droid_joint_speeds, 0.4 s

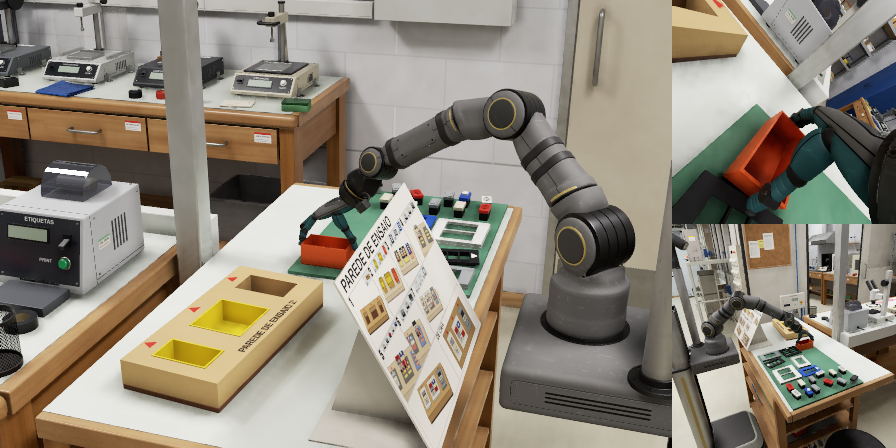R joints 41 44 23 83 3 22 -31, 595 -190 46, 0 -1 -100, 100 0 0, 81, tips 13 -21 97, 18 96 100, 3 94 103. Torso joints 586. Base. Camera 29 1428 793, 30 -88 -38, -95 -32 0

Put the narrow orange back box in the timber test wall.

[0.00, -0.04, 0.00, -0.01, 0.00, 0.04, 0.01, 0.00, 0.000, 0.017, 0.007, 0.000, -0.014, 0.005, 0.000, -0.010, 0.005, 0.000, 0.000, 0.000, 0.000]
